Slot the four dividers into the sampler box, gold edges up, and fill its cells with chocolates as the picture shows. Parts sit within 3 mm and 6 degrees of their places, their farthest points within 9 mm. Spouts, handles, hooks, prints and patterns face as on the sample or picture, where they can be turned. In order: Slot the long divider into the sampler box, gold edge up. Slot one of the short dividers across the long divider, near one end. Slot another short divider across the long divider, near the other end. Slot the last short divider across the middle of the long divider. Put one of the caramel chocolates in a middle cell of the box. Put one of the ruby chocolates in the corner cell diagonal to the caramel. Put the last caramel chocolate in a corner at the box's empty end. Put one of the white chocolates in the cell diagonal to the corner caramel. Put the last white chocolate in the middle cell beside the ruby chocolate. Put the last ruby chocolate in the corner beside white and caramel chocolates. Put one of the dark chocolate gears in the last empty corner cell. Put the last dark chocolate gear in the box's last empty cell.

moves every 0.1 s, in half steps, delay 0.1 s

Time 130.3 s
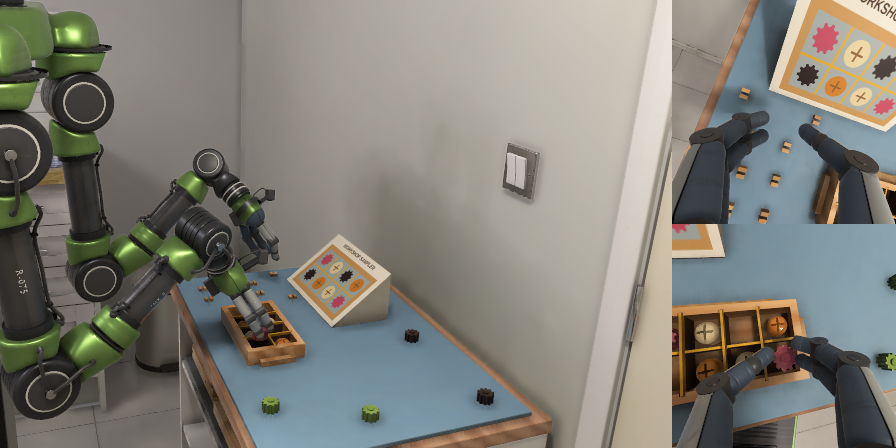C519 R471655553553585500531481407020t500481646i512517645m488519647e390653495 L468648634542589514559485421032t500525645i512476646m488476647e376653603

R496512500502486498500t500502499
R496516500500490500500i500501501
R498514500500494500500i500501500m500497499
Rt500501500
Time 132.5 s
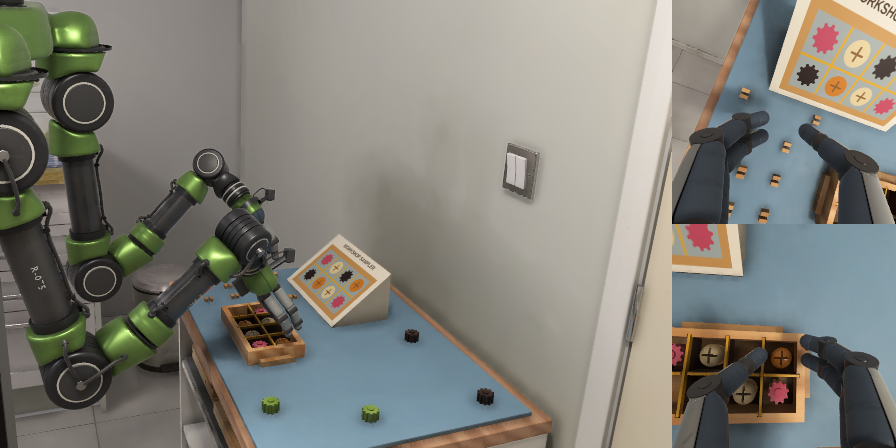C519 R488654559546588515551488415036t500473646i512526647m488526647e407650503 L468648634542589514559485421032t500525645i512476646m488476647e376653603

R635496537500480502500
R635498537498482498500
R635500539498484496500
R637502539498484496500
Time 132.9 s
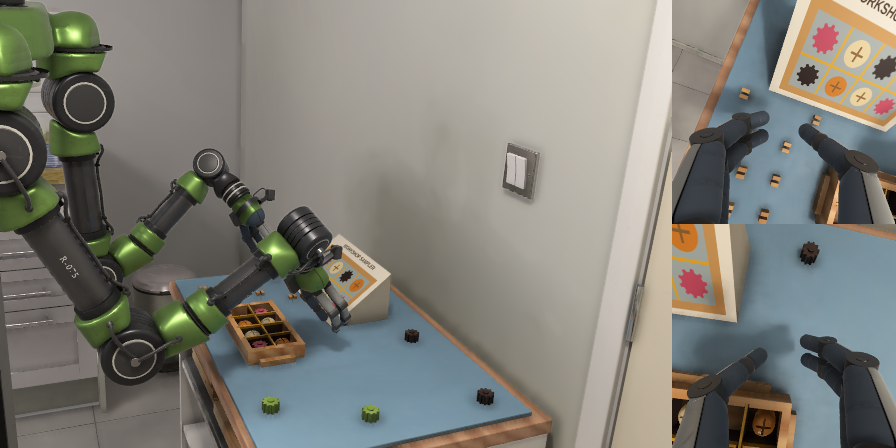C519 R507654564543588519559488420036t500473646i512526647m488526647e421644508 L468648634542589514559485421032t500525645i512476646m488476647e376653603

R635502539498484494500
R631504537498484492500
R623506534498482492500
R609506530500482490500
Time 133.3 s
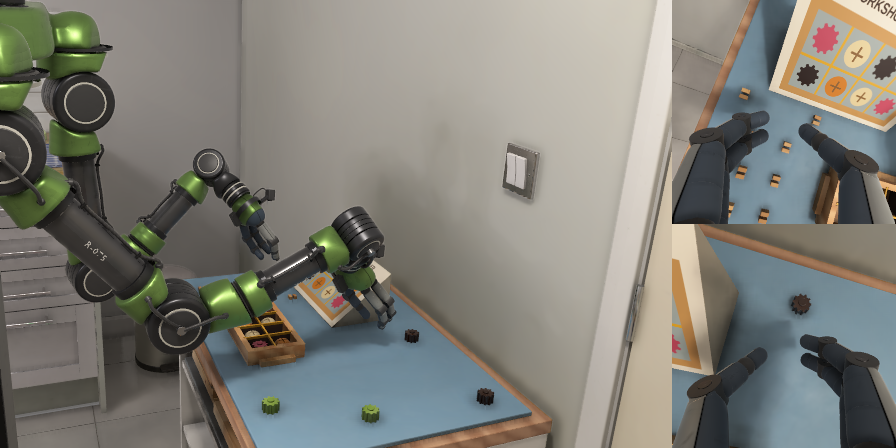C519 R529655571543588522566486426036t500473646i512526647m488526647e439632514 L468648634542589514559485421032t500525645i512476646m488476647e376653603

R593508526502484490500
R572508519504486492500
R552508513504488494500
R530504507502490496500
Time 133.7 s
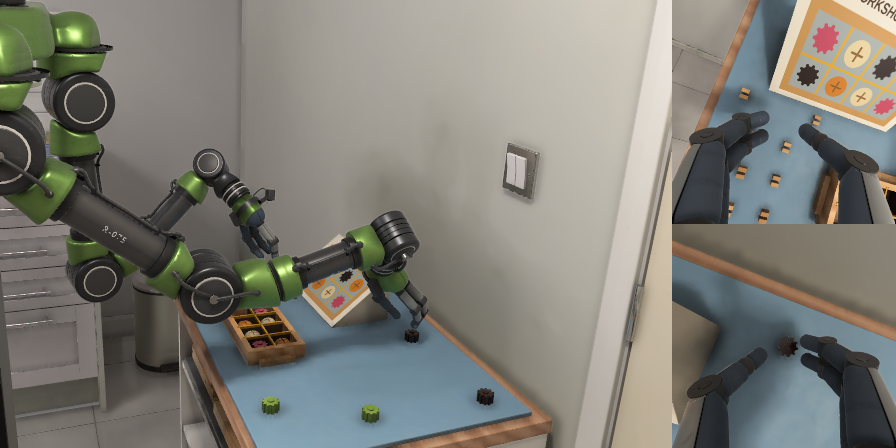C519 R544657575545586526572484432036t500473646i512526647m488526647e451620517 L468648634542589514559485421032t500525645i512476646m488476647e376653603

hold
hold
hold
hold
R498514498500498498500
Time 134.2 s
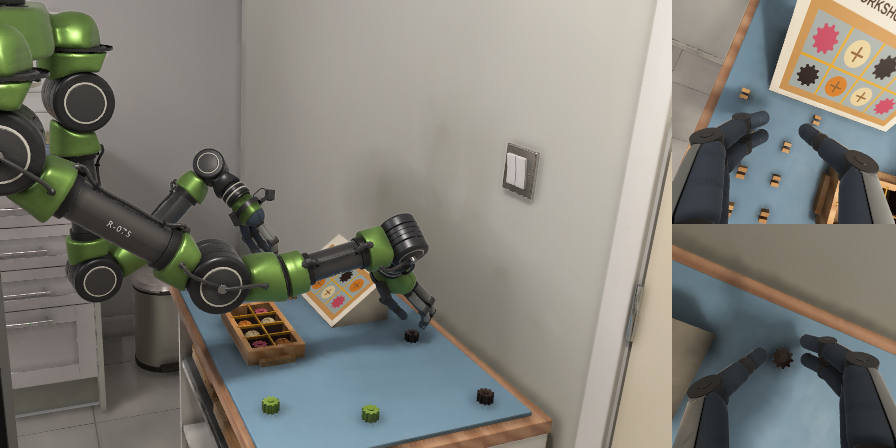C519 R547657576545585528574483435036t500473646i512526647m488526647e454615518 L468648634542589514559485421032t500525645i512476646m488476647e376653603

R498530498
R496538498
R496536498500498500500t500505500i500495500m500495500
R498526498m500494500
